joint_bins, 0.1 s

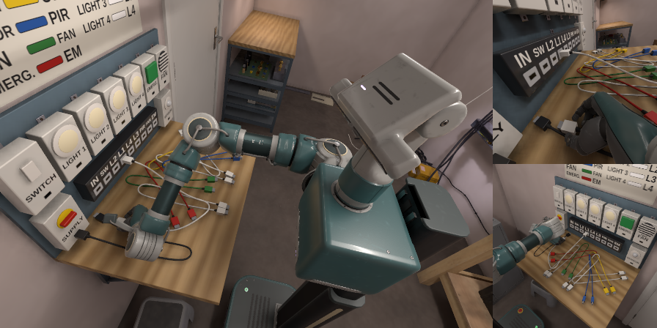R joints 90 4 -124 85 -127 95 18, 615 -19 19, 71 -1 -71, -2 -100 -1, 14, tips 15 27 124, 15 68 125, 7 43 74, -10 41 66, -22 39 59. Torso joints 701. Base. Camera 253 312 738, 3 -71 -71, -97 -19 15

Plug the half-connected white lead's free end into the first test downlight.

128 128 128 128 128 128 128 38 128 127 128 128 128 128 128 128 128 128 128 128 128 128 128 128 128 128 128
